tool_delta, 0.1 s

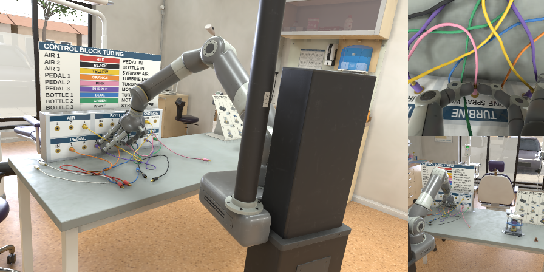R -333 395 1319, -30 91 29, -69 0 -72, 5, tips 0 -16 158, 30 126 156, 0 12 161, -30 114 166. Base. Camera 1283, 2 24 97, 100 -10 0

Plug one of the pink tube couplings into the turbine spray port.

R486501505501498502495t500516490i500500500m500475482r500504497
